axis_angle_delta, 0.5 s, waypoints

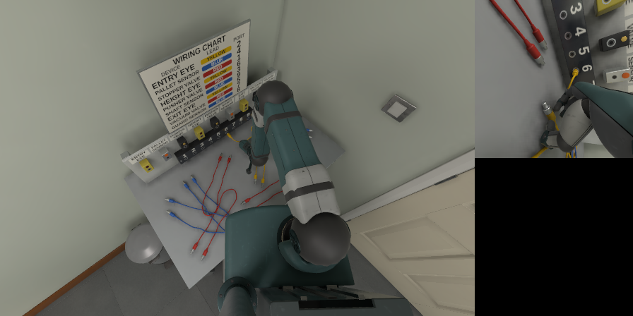R 561 93 4, 38 -33 -87, 72 69 5, 12, tips 17 28 106, 17 66 107, 6 44 74. Camera 5 172 941, 47 -1 -88, -2 -100 0

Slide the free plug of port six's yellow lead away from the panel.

position: 0.0 0.0 -0.7; rotation: -0.43 -0.53 -0.73 0.1; gripper: 1.2; thumb: 0.1 0.0 0.0; index: 0.0 0.0 0.0; middle: 0.0 0.0 0.0
